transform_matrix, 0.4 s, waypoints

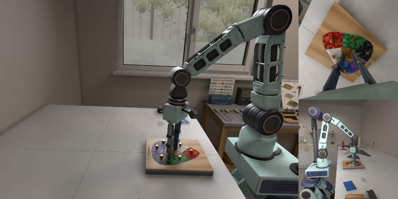R 382 31 48, 1 1 -100, 60 80 1, 30. Base. Camera 502 670 450, -3 -95 -31, -100 1 4
matrix: -0.798 0.602 0.007 0.382 0.602 0.798 0.010 0.031 0.000 0.012 -1.000 0.048; gripper: 0.030
base: 0.000 0.000 0.000

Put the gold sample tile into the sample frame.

matrix: -0.843 0.538 0.008 0.390 0.538 0.843 0.011 0.032 0.000 0.013 -1.000 0.102; gripper: 0.070
